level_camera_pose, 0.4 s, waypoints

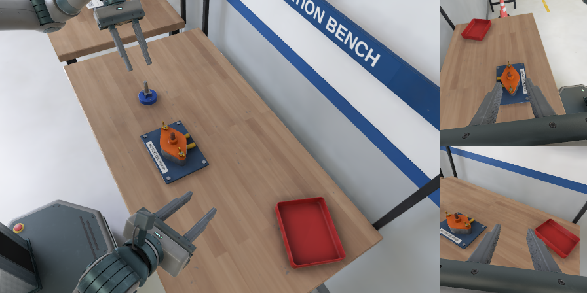R 1 638 281, 50 48 72, 82 1 -58, 55. L -192 622 717, 37 71 -60, -85 0 -53, 48. Camera 910, 6 82 57, 100 -8 0
R500659320550548572582501442055 L452655429537571440415500447048

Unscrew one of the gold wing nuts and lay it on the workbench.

R513681329554557561575500434055 L471677406513597478414500448048
